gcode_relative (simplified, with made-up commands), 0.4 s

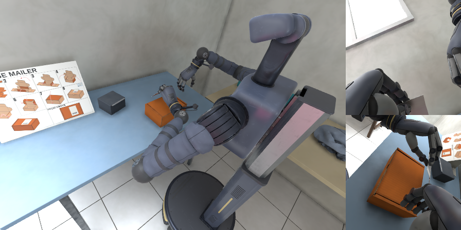R 449 -169 163, -1 -17 -98, 21 96 -17, 58, tips 15 10 124, 21 83 125, 4 84 125, -13 84 122, -28 85 109. L 484 0 184, 81 -39 -43, -46 1 -89, 0, tips 15 -42 124, 20 -53 125, 4 -53 125, -12 -53 121, -27 -49 109. Base. Camera -30 614 703, 43 -62 -65, -73 -67 15

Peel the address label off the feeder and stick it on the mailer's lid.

T1 G91 G1 X0.0 Y0.0 Z0.0 A0.0 B0.0 C0.0 S58.3
T2 G91 G1 X-12.1 Y-12.2 Z-0.8 A0.2 B0.4 C-1.0 S0.0
